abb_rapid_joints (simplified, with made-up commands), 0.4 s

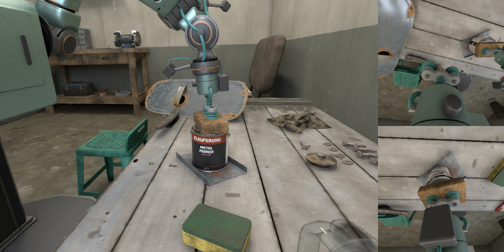R joints 117 -18 51 66 52 -37 -16, 575 94 133, 9 3 -100, 28 -96 0, 0. L joints 157 4 -4 103 4 -53 -9, 522 302 292, 0 0 -100, -1 -100 0, 40. Torso joints 368. Camera 605 -426 286, -15 93 -32, 99 15 -3
T_ROB_R: MoveAbsJ [117.1,-17.5,50.6,66.3,51.5,-36.7,-16.4], v10, fine, tool0;
T_ROB_R: g_MoveTo 0.0;
T_ROB_L: MoveAbsJ [157.4,4.0,-4.3,103.4,3.8,-53.5,-9.0], v10, fine, tool0;
T_ROB_L: g_MoveTo 40.0;
Set_torso [367.7];

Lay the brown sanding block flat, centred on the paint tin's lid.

T_ROB_R: MoveAbsJ [116.6,-17.6,50.3,66.2,51.3,-36.3,-16.3], v10, fine, tool0;
T_ROB_R: g_MoveTo 40.0;
T_ROB_L: MoveAbsJ [157.3,4.0,-4.3,103.2,3.8,-53.6,-9.0], v10, fine, tool0;
